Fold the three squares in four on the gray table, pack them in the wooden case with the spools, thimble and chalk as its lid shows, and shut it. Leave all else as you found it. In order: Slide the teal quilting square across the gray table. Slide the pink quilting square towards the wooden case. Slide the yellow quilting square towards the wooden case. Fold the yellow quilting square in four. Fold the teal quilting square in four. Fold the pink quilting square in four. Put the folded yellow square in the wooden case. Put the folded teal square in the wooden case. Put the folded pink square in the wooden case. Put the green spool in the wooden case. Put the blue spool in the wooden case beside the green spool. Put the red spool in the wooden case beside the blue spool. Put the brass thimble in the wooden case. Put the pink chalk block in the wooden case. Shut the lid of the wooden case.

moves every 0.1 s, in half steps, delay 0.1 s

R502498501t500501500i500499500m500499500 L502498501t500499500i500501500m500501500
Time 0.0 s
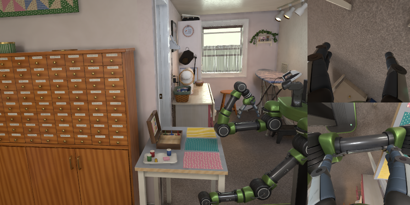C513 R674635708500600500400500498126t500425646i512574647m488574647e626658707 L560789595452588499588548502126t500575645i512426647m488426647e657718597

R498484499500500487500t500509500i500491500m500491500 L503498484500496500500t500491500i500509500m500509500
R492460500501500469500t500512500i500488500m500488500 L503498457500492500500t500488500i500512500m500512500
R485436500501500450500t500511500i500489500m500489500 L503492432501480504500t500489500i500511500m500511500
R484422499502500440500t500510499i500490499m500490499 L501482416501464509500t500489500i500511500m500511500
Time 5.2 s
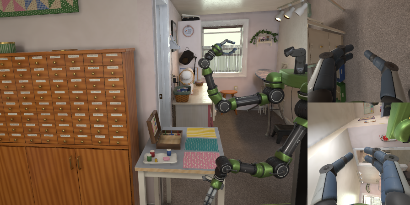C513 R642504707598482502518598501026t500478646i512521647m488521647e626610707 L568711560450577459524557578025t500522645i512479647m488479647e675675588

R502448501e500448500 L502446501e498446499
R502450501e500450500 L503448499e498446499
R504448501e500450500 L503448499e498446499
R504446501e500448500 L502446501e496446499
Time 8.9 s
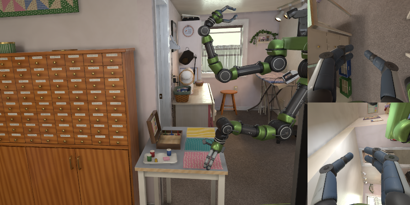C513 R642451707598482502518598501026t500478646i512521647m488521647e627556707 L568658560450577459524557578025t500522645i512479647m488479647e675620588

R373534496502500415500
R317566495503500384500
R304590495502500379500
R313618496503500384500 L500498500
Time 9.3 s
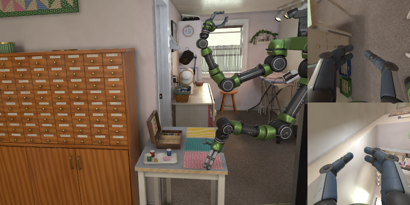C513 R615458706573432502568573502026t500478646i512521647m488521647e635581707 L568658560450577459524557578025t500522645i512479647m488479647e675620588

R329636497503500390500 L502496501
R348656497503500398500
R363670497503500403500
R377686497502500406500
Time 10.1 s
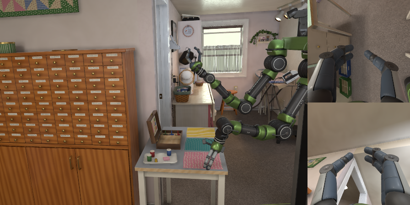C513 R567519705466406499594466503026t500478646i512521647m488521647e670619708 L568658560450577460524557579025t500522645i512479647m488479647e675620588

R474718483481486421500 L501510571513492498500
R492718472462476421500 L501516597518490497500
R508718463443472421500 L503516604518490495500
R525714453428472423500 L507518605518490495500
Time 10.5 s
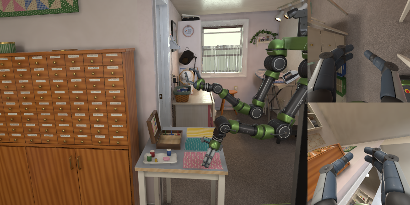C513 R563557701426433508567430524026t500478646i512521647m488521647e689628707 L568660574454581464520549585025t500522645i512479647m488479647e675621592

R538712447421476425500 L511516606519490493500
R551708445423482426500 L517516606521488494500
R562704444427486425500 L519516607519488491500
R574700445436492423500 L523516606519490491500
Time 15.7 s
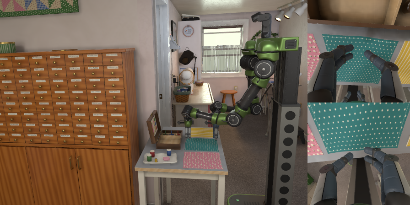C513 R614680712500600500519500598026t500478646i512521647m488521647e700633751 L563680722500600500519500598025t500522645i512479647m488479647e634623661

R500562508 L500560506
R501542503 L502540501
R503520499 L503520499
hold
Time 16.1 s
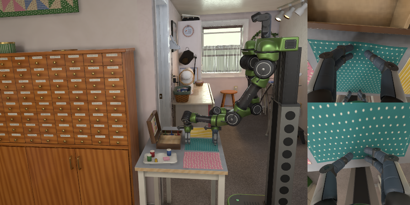C513 R614689713500600500519500598026t500478646i512521647m488521647e701633751 L563689722500600500519500598025t500522645i512479647m488479647e633622661

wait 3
R501504498 L501502498i500499500m500499500
L503504499
hold
hold
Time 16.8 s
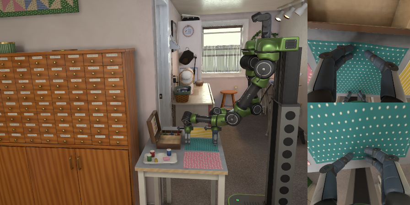C513 R614689713500600500519500598026t500478646i512521646m488521646e701633751 L563689722500600500519500598025t500522645i512479646m488479646e633622661

Rt500505500i500495500m500495500 Lt500496500i500504500m500504500
hold
Rt500505500 Lt500496500i500504500m500504500
R502504501t500505500i500495500m500496500 Lt500496500i500504500m500504500
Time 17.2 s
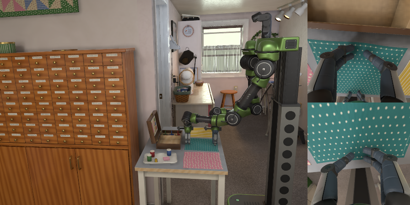C513 R614689712500600500519500598018t500482646i512517646m488517646e701633751 L563689722500600500519500598019t500518645i512483646m488483646e633622661

Rt500505500m500496500 Lt500496500i500504500m500504500
Rt500505500i500496500m500496500 Lt500496500i500504500m500504500
Rt500506500i500495500m500496500 Lt500496500i500504500m500504500
Rm500496500 Lt500496501i500504501m500504501
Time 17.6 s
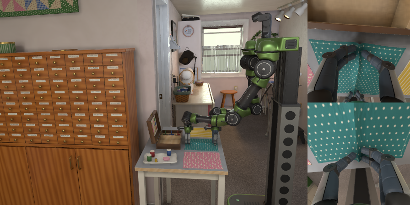C513 R614689712500600499519501598009t500486646i512513646m488513646e701633751 L563689722500600500519500598010t500514645i512487646m488487646e633622661

Rt500506499i500495500m500496500 Lt500496501i500504501m500504501
Rt500506499i500495500m500496500 Lt500496500i500504500m500504500
Rt500505500i500495500m500496500 Lt500495500i500505500m500505500
Rt500504500i500496500m500496500 Lt500495500i500505500m500505500
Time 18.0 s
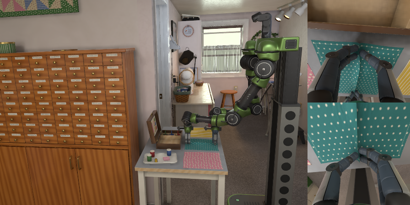C513 R614689713500600499519501598000t500492646i512508646m488509646e701633751 L563689723500600500519500598000t500509645i512492646m488492647e633622661

Rt500505500i500495500m500496500 Lt500496500i500505500m500505500
Rt500504500i500494500m500495500 L501504498t500499500i500505500m500505500
Rt500501499m500494499 Li500506499m500506499
Ri500499499m500493499 Lt500496498i500503498m500504498
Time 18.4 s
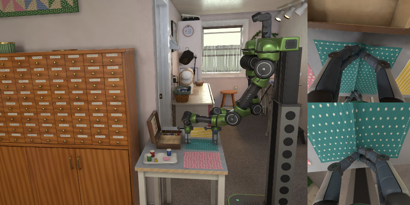C513 R614688713500600500519501598000t500491647i512506648m488507647e701633751 L563688722500600500519500598000t500509646i512495647m488495647e633622662

Rt500506497i500495498m500496498 Lt500489495i500507496m500507496
Rt500513495i500491496m500493497 Lt500484492i500511494m500511494
Rt500518492i500487494m500490494 Lt500483492i500513494m500512494
Rt500519491i500486494m500488494
R505492506 L503488503
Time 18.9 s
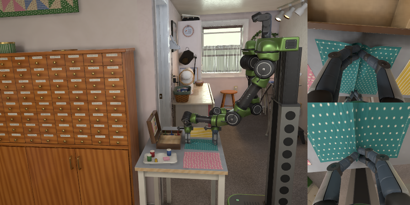C513 R613688713500600499519501598000t500492646i512506647m488506647e701633751 L563689723500600500519500598000t500507645i512495646m488495646e633622662

R506464514 L505462512
R509436532 L507432531
R515414553 L510412554
R518408571 L515404572
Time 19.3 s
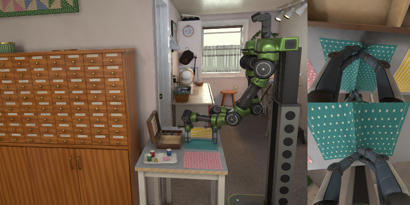C513 R614682716500600499519501598000t500493646i512506647m488506647e703632751 L563682726500600500519500598000t500506645i512495646m488495646e634622663

R519406579 L517402581
R519408581 L516402583
R519408581 L516402583
R516420568 L514416569
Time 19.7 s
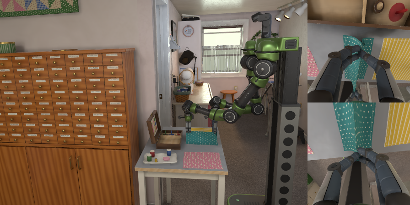C513 R617666730500600499519501598000t500493646i512506647m488506647e704632748 L566666739500600500519500598000t500506645i512495646m488495646e631618671

R513446546 L510440547
R504480508507500498500 L501474509506500500500
R495510463518500495500 L493508462518500497500
R487532422529500494500 L484532424529500494500
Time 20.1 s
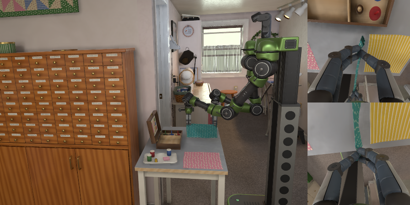C513 R618658737500600501519499598000t500493646i512506647m488506647e702632747 L568658746500600502520499598000t500506645i512495646m488495646e630617672

R484544398536500492500 L481546400536500492500
R482554392538500493500 L479552393540500494500
R482560396540500494500 L480556397540500492500
R484564403540500494500 L482562404542500492500
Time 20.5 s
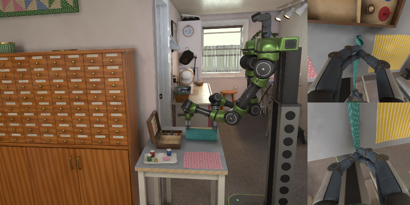C513 R615665721505597522519478596000t500493646i512505647m488506646e693633750 L564665731504597522519478596000t500506645i512495646m488495646e634624658

R486568410542500494500 L483568413542500492500
R488572417542500492500 L483572419542500492500
R488576419542500492500 L485574422542500492500
R489568421538500493500 L485566422538498493500
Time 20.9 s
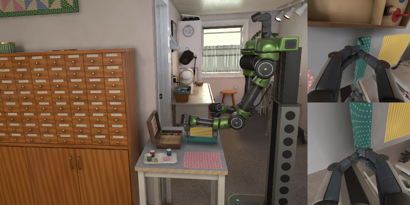C513 R612677707510589546517453587000t500493646i512505647m488505646e680633742 L562677716510589545518454587000t500506645i512495646m488495646e635625650

R488554423529500494500 L485552416531498495500
R492534439518498497500 L487532429520498498500
R497518461 L491514455511500499500
hold
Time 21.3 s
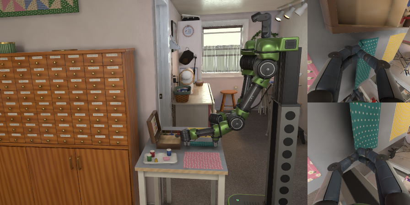C513 R610685695512579560515439578000t500493646i512505647m488505646e671630732 L559686703512579560515439577000t500506645i512495646m488495646e631624645

hold
R504500501
hold
Rt500514493i500489495m500491496 L500496500t500488494i500510496m500509496
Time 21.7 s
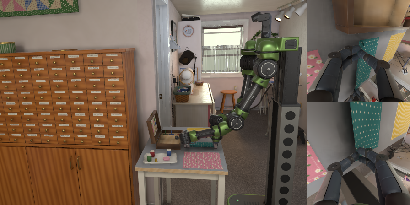C513 R610686695512579560515439578000t500493646i512505647m488505646e671630732 L559686702512578561515438577000t500506645i512495646m488495646e630624644

Rt500503496i500499497m500501498 Lt500499497i500500498m500499498
Rt500490499i500511499m500512500 Lt500512500i500488500m500488500
Rt500485500i500515500m500515501 Lt500516500i500484500m500484500
Rt500484501i500516501m500515501 Lt500516502i500484501m500484501
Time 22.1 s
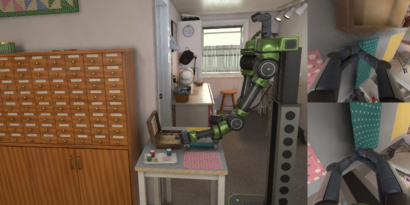C513 R610686694512579560515439578004t500489644i512510646m488511646e671630732 L559686702512578561515438577004t500511644i512490646m488490646e630624644

Rt500491501i500509501m500508501 Lt500508501i500492501m500492501
Rt500497500i500503500m500503500 Li500497500
hold
R500488494 L500488494
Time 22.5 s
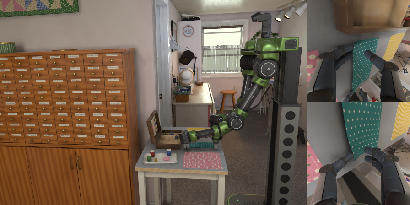C513 R610686694512579560515439578026t500478645i512521647m488521647e671630732 L559686702512578561516438577026t500522645i512479647m488479647e630624644

R497470482 L498470480
R497450476482500503500 L499450477482500503500
R500438481451498508500 L503438482450498507500
R509438486418496514500 L512438489416496514500
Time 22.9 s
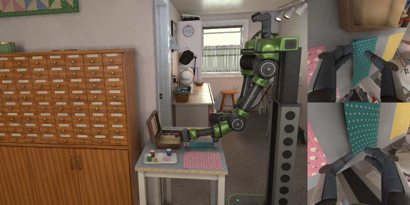C513 R609679691511585552516447584026t500478645i512521647m488521647e672631733 L558680698511584552516446583026t500522645i512479646m488479647e634625644

R523448488398494518500 L522446490395492520500
R525462487407494517500 L523460488408492519500
R518476491442498511500 L516476490443494514500
hold
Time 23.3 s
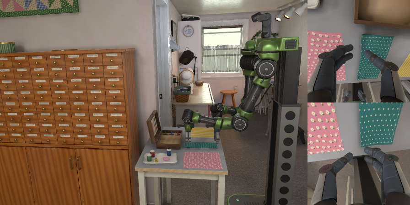C513 R612672688501600502515497599026t500478645i512521647m488521647e687633747 L561672696500600503516497599026t500522645i512479646m488479647e640627649

L500498494
R499502496
R503502499500500500500
L504498501500500500500
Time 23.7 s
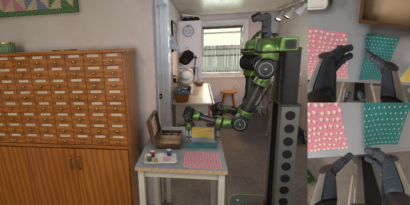C513 R612672687500600500516500599026t500478645i512521647m488521647e688633747 L561672695499600501516499599026t500522645i512479646m488479647e640627650

B500503500
B501514500
B502529500
B503542499
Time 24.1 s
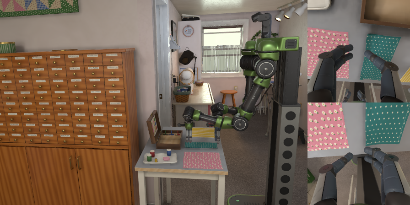C513 R612672683500600499516501599026t500478645i512521647m488521647e687633742 L560672691499600500516501599026t500522645i512479646m488479647e639627644

L498500487 B504552499
B504557500
B504556500
B503550499
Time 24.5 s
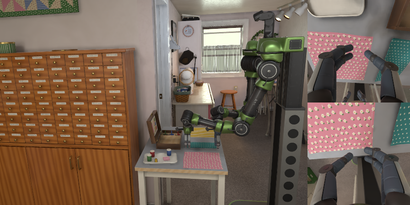C513 R605672658500600500516500599026t500478645i512521647m488521647e681633719 L554673666500600501516499599026t500522645i512479646m488479647e633627622

B502541499
B502528500
B501513500
hold
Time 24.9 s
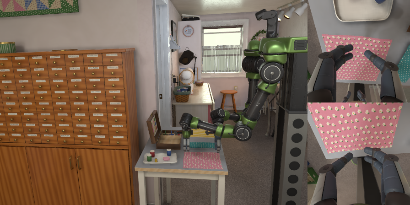C513 R603672645500600500516500599026t500478645i512521647m488521647e679633707 L551672654500600501516499599026t500522645i512479646m488479647e630627609

R502498507
hold
hold
hold
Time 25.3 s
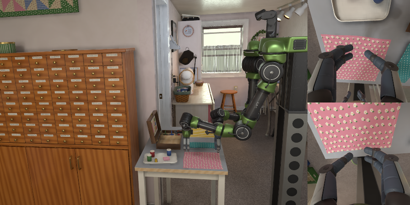C513 R603672647500600500516500599026t500478645i512521647m488521647e679633707 L552672656499600500516500599026t500522645i512479646m488479647e630627610

hold
hold
hold
hold
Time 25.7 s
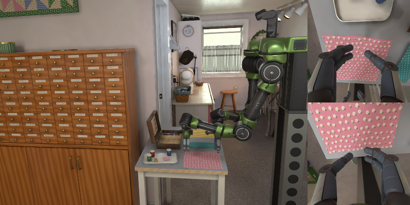C513 R603672646500600500516500599026t500478645i512521647m488521647e679633707 L552672655500600501516499599026t500522645i512479646m488479647e630627609

R502530501 L501530498
R501560498 L500560494498500499500
R501582498 L500580492
R501578498 L500578494
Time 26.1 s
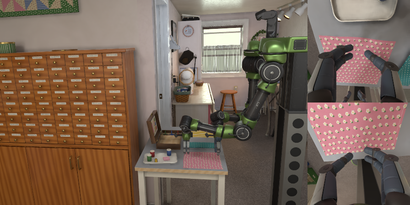C513 R603680646500600500516500599026t500478645i512521647m488521647e680633707 L551680654500600500516500599026t500522645i512479646m488479647e630627609

R502560501 L501560496
R504538501 L503540499
R504518501 L502518501
R502508501
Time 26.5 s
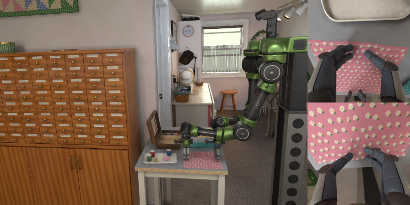C513 R603689646500600500516500599026t500478645i512521647m488521646e680633708 L551689654500600500516500599026t500522645i512479646m488479647e630627609

hold
hold
Rt500504500i500496500m500497500 Lt500496500i500504500m500504500
Rm500496500 Lm500505500
Rt500504500i500496500 Lt500495500i500505500m500505500
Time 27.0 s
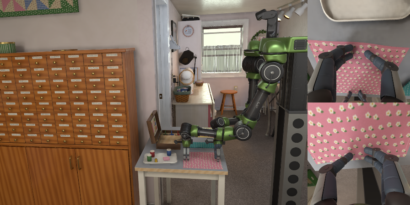C513 R603689646500600500516500599023t500479645i512519646m488520646e680633708 L551689654500600500516500599023t500521645i512480646m488480647e630627609

Rt500505500i500496500m500496500 Lt500496500i500505500m500505500
Ri500496500m500496500 Lt500496500m500505500
Rt500505500i500496500 Lt500496500i500504500m500505500
Rt500505500i500496500m500496500 Lt500496500i500504500m500505500
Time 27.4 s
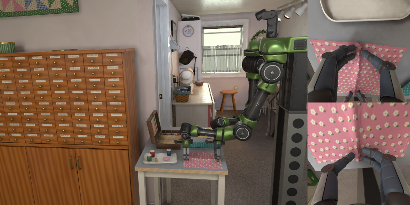C513 R603689646500600500516500599015t500483645i512515646m488515646e680633708 L551689654500600500516500599013t500516645i512485646m488486647e630627609

Rt500505500i500496500 Lt500496500i500504500m500505500
Rt500505500i500496500m500496500 Lt500496500i500504500m500505500
Rt500505500i500496500 Lt500496500i500504500m500505500
Rt500505500i500496500m500496500 Lt500496500i500504500m500505500
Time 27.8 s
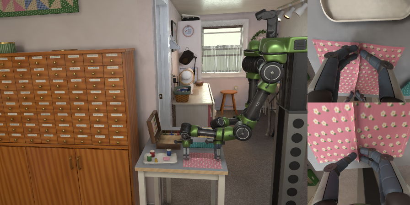C513 R603689646500600499516501599006t500488645i512511646m488511646e680633708 L551689654500600500516500599003t500511645i512490646m488492646e630627609

Rt500505500i500496500 Lt500496500i500504500m500505500
Rt500505500i500496500m500496500 Lt500496500i500504500m500505500
Rt500505500i500496500m500496500 Lt500495500i500505500m500505500
Rt500506500i500495500 Lt500500499i500505500
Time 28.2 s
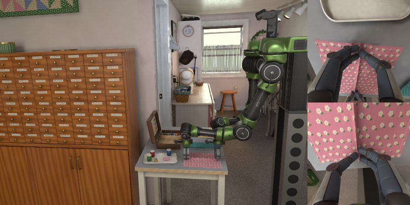C513 R603688646500600499516501599000t500492646i512507647m488508646e680633708 L551689654500600500516500599000t500509646i512493647m488495647e630627609

Rt500507499i500494499m500495500 Lt500500499i500506499m500501499
Rt500502499i500493499 Lt500495498i500503498m500505498
R503506503i500497499m500493500 Lt500488495i500506496m500508496
Rt500504499i500497499m500497499 Lt500483493i500510495m500512495
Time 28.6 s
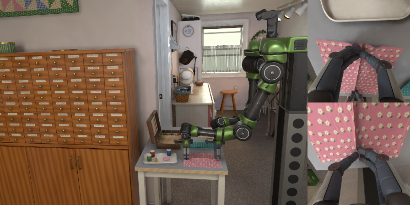C513 R603688646500600499516501599000t500492647i512506648m488507648e680633708 L551689654500600500516500599000t500509646i512496647m488496647e630627609

Rt500511496i500493497m500494497 Lt500483492i500512495m500513494
Rt500517493i500489495m500491495
Rt500520490i500485493m500487493
R504500501 L501498498
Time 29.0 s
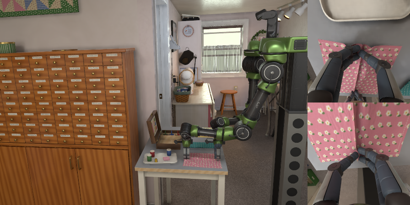C513 R603688646500600499516501599000t500492647i512506648m488506647e680633708 L551689654500600500516500599000t500508645i512496647m488497647e630627609

R503474499 L501472496
R504442495 L500438494
R500406487 L498402487
R502386482 L498382480
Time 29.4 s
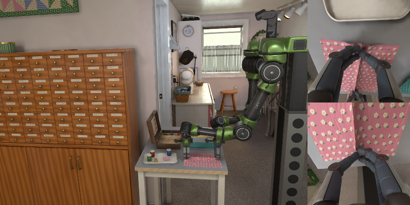C513 R602683646500600500516500599000t500494646i512506648m488506647e679633707 L551683653500600500516500599000t500508645i512496647m488497647e631628609

R501376477 L497374476
R500380475 L497376476
R500406481 L498402480
R500440492498500499500 L499434491498500499500
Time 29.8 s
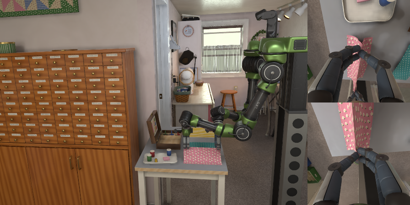C513 R602662642500600500516500599000t500494646i512506648m488506647e673633703 L551663649500600500516500599000t500508645i512496647m488497647e628627608

R505482523489500501500 L504478522489500501500
R512512554480500502500 L510510555480500504500
R517538585470500503500 L515534586469500505500
R520550603463500505500 L518544604464500508500
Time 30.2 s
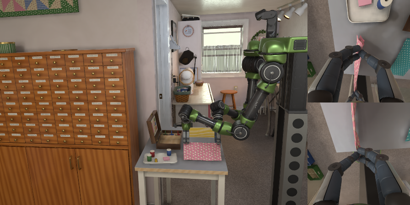C513 R602659646499600493516507599000t500494646i512506648m488506647e680633708 L551660653499600493516507598000t500508645i512496647m488497647e627626613

R519558607460500506500 L517552608460500506500
R518564602458500508500 L516558602460500508500
R518570591458500508500 L514564590458500508500
R516574583458502508500 L514570582458500508500
